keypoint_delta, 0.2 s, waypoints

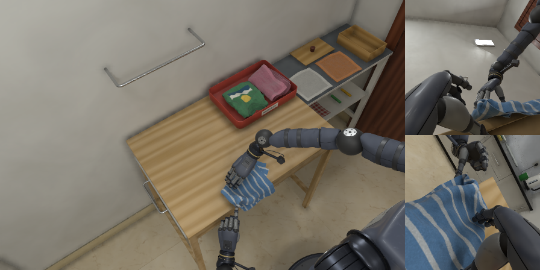R 64 1263 671, -20 97 13, -61 -2 -79, 96, tips 16 -9 123, 21 101 125, 4 107 126, -13 107 122, -28 104 102. L 36 1259 497, 26 13 96, 5 99 -15, 60, tips 15 5 125, 15 -96 126, 7 -43 74, -10 -40 66, -21 -39 59. Base. Camera 2099, -7 81 58, 100 8 0

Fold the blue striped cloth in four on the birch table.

R500501500497500497503500504t501501501i500494502m500500500r500500500l500499500 L508500504487496503493510501t500493500i500502499m499500501r500500501l500500501 B500500500
